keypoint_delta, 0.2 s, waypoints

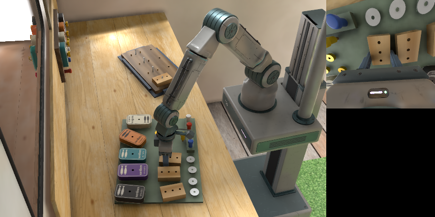R 3 1150 1016, 0 100 0, -10 0 -100, 51. Base. Camera 1174, -1 66 75, 100 1 0

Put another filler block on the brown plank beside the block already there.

R500447509499501494500500503 B500500499
